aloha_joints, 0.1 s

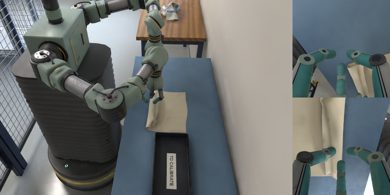R joints 88 35 -81 104 -128 124 53, 463 -157 864, -10 0 -99, -89 45 9, 24, tips 0 -20 147, 17 10 147, -18 10 146. L joints 99 24 -92 105 -116 109 58, 458 63 892, 0 -1 -100, 98 20 0, 25, tips 0 20 147, 17 -10 146, -18 -10 146. Torso joints 246. Base. Camera 557 -966 1661, -10 71 -69, 99 12 -2
[1.735, 0.411, -1.599, 1.838, -2.030, 1.897, 1.017, 0.17, 0.000, 0.020, 0.147, 0.017, -0.010, 0.146, -0.018, -0.010, 0.146, 1.536, 0.615, -1.419, 1.823, -2.231, 2.167, 0.932, 0.17, 0.000, -0.020, 0.147, 0.017, 0.010, 0.147, -0.018, 0.010, 0.146, 0.246, 0.000, 0.000, 0.000]

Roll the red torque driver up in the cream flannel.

[1.740, 0.434, -1.600, 1.866, -2.031, 1.904, 1.028, 0.17, 0.000, 0.021, 0.146, 0.018, -0.010, 0.146, -0.018, -0.010, 0.147, 1.525, 0.602, -1.410, 1.836, -2.239, 2.177, 0.994, 0.17, 0.000, -0.021, 0.147, 0.017, 0.010, 0.147, -0.018, 0.010, 0.146, 0.246, 0.000, 0.000, 0.000]
